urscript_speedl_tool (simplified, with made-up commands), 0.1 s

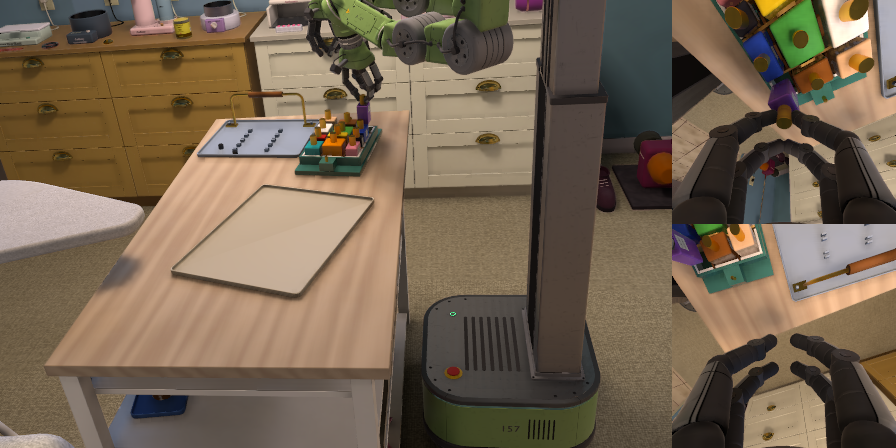R -75 563 1990, 0 100 -1, -88 1 47, 14, tips 18 -15 146, 18 15 147, -18 15 146, -18 -15 146. L 21 634 1795, 18 97 18, -71 0 70, 11, tips 18 13 146, 18 -13 146, -18 -5 143, -18 6 143. Base. Camera 768, -5 49 87, 100 9 0

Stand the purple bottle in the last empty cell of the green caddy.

right: speedl(in_tool([0.000, 0.000, 0.000, 0.00, 0.00, 0.00]), a=5)
right: rq_move(227)
right: set_thumb([0.000, 0.000, 0.000])
right: set_index([0.000, 0.000, 0.000])
right: set_middle([0.000, 0.000, 0.000])
right: set_ring([0.000, 0.000, 0.000])
left: speedl(in_tool([0.012, 0.006, 0.065, -0.03, 0.00, -0.10]), a=5)
left: rq_move(255)
left: set_thumb([0.000, 0.000, 0.000])
left: set_index([0.000, 0.000, 0.000])
left: set_middle([0.000, 0.000, 0.000])
left: set_ring([0.000, 0.000, 0.000])
set_base([0.000, 0.000, 0.00])
